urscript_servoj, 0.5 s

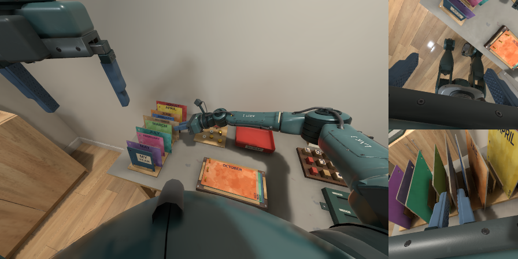R joints 70 34 -96 84 -36 19 -62, 544 7 92, 28 87 -41, 89 -39 -23, 15. L joints 139 42 -100 114 -47 97 -109, 321 145 400, 0 0 -100, 0 -100 0, 110. Torso joints 399. Base. Head -8 47. Camera 109 -11 527, 68 -10 -73, -14 -99 0
servoj([1.2172, 0.5984, -1.6754, 1.4587, -0.6253, 0.3322, -1.0825]) # right
rq_move(220) # right
servoj([2.4287, 0.7287, -1.7457, 1.9822, -0.8283, 1.6943, -1.8963]) # left
rq_move(0) # left
set_torso([0.399])
set_base([0.000, 0.000, 0.0000])
set_head([-0.1404, 0.8126])

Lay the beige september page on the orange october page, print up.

servoj([1.2157, 0.5906, -1.6747, 1.4496, -0.6253, 0.3318, -1.0827]) # right
rq_move(255) # right
set_base([0.000, 0.000, -0.0001])
